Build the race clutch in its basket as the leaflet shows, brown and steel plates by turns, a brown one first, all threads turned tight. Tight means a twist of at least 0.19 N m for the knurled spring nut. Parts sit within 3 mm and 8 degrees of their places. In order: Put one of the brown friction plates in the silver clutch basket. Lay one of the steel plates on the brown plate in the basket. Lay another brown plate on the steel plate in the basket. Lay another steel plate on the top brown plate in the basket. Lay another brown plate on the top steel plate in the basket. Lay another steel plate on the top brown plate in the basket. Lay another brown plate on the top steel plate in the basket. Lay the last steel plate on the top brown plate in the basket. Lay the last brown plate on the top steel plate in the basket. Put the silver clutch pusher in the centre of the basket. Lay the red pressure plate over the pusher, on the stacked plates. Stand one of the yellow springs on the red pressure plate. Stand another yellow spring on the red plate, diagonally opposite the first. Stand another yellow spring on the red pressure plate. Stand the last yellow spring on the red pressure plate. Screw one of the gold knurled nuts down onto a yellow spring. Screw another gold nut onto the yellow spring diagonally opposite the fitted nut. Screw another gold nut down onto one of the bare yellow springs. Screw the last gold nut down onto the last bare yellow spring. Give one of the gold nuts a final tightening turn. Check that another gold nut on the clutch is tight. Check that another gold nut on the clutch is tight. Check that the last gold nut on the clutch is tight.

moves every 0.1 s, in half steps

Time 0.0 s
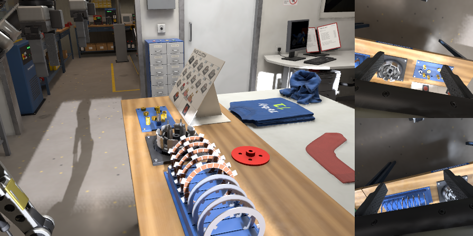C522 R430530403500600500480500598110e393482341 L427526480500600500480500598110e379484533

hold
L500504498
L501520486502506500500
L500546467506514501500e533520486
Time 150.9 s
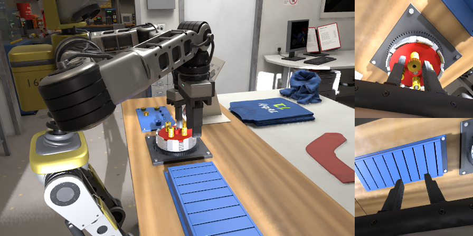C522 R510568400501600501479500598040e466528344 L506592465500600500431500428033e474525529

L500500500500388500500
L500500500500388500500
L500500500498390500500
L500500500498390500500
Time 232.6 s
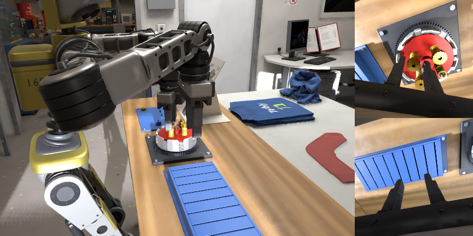C522 R510568400501600500479500598040e466528344 L495593462501600499522500598034e474531532

L498500500500390500500
L500500500500388502500
L500500500498388502500
L500500500500390500500
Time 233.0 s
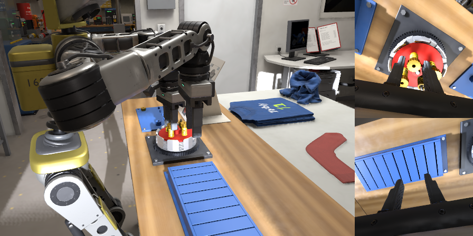C522 R510568400501600500479500598040e466528344 L495593462500600499442500582034e474530531

L500500500500390500500
L500500500500388500500
L500500500500388500500
L500500500500388500500
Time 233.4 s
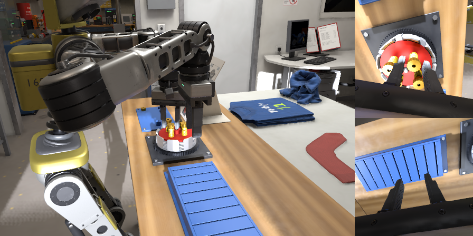C522 R510568400501600500479500598040e466528344 L495593462500600500401500512034e474530531

L500500500498390500500
L500500500498390500500
L500500500500388500500
L500500500500388500500
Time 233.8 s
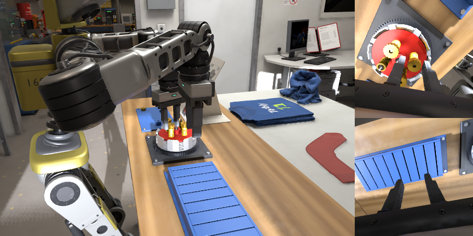C522 R510568400501600500479500598040e466528344 L495593462500600500425500434034e474529531

L500500500500390500500
L500500500500390500500
L500500500500388500500
L500500500500388500500
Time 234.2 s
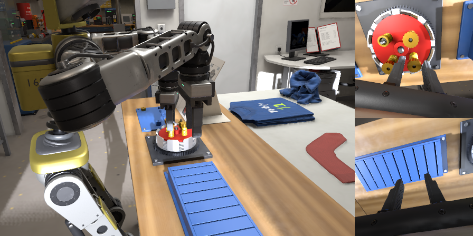C522 R510568400501600500479500598040e466528344 L495593462501600500498500400034e474529531

L500500500498390500500
L500500500498390500500
L500500500500388502500
L500500500500404502467
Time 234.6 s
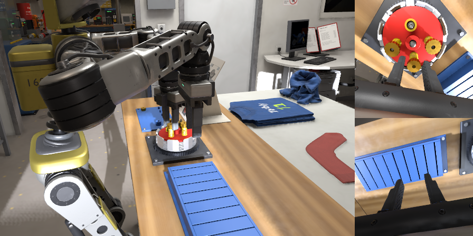C522 R510568400501600500479500598040e466528344 L495593462500600500572500431034e474528531

L500500500500482500500
L500500500500564500500
L500500500500604500500
L500500500500612498500
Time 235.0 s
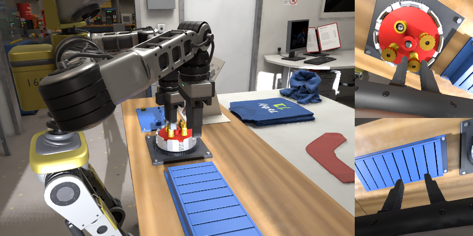C522 R510568400501600500479500598040e466528344 L495593462500600500534500406024e474529531

L500500500500612498500
L500500500500610500500
L500500500500610500500
L500500500500612500500
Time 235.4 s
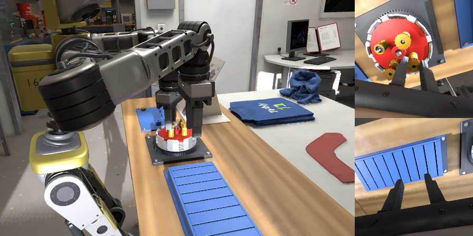C522 R510568400501600500479500598040e466528344 L495593462500600500454500411024e474529531

L500500500500612500500
L500500500500610498500
L500500502500610498500
L500500502500612500500
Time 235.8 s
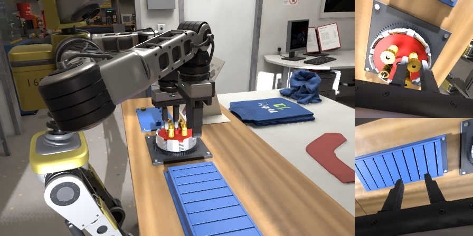C522 R510568400501600501479500598040e466528344 L495593462500600499403500475024e474530531

L500500502502612500500
L500500502502612500500
L500500502502612498500
L500500502500610498500
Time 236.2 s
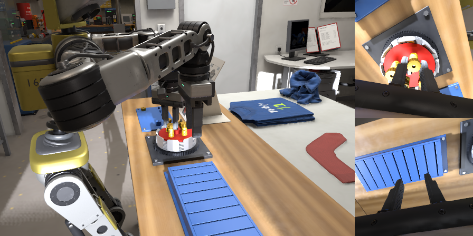C522 R510568400501600501479500598040e466528344 L495593462500600500417500555024e474530531

L500500502500610500500
L500500502500612500500
L500500502500612498500
L500500502502610498500
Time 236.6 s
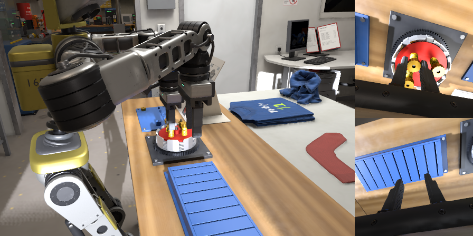C522 R510568400501600501479500598040e466528344 L495593462500600499485501599024e474531532

L500500500502610500500
L500500500500612500500
L500500500500612500500
L500500500500604500500
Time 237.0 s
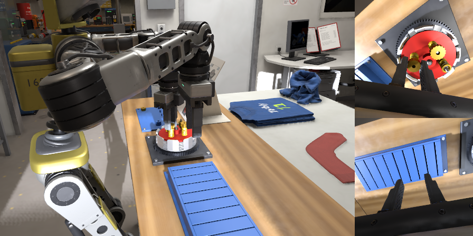C522 R510568400501600500479500598040e466528344 L495593462500600499563500578024e474531531

L500500500500566500500
hold
hold
hold
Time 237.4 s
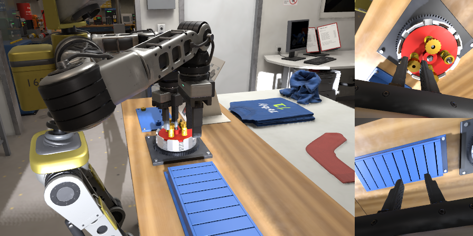C522 R510568400501600500479500598040e466528344 L495593462500600499577500564024e474531531

L500500500500454500510
L500500500500408500500
L500500500500390500500
L500500500500388500500
